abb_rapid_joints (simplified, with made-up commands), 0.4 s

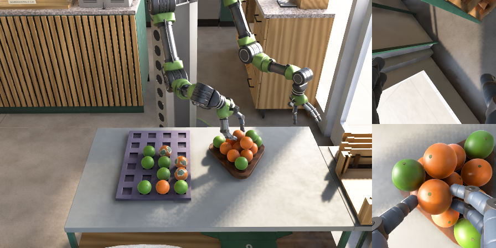R joints 18 26 90 57 -100 76, 683 -278 862, 49 17 -85, 9 -98 -15, 43, tips 0 -30 145, 12 30 147, -12 30 146. L joints 0 25 72 0 -102 0, 687 221 704, 57 0 -82, -82 0 -57, 126, tips 0 75 145, 12 -74 147, -12 -74 147. Torso joints 510. Camera 1500 -1181 1781, -64 50 -59, 62 79 -1
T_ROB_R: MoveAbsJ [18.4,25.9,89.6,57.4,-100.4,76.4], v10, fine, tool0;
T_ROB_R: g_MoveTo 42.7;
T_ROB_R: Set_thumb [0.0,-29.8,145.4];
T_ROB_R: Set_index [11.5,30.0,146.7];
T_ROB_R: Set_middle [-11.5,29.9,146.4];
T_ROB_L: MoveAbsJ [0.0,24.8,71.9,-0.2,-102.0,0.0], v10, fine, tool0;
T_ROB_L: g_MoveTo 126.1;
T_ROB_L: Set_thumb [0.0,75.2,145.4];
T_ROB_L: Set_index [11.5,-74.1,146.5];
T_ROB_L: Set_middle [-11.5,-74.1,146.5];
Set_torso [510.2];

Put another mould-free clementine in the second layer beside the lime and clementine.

T_ROB_R: MoveAbsJ [18.7,26.1,90.9,57.2,-100.9,78.1], v20, fine, tool0;
T_ROB_R: g_MoveTo 44.5;
T_ROB_R: Set_thumb [0.0,-31.4,145.4];
T_ROB_R: Set_index [11.5,31.6,146.7];
T_ROB_R: Set_middle [-11.5,31.7,146.6];
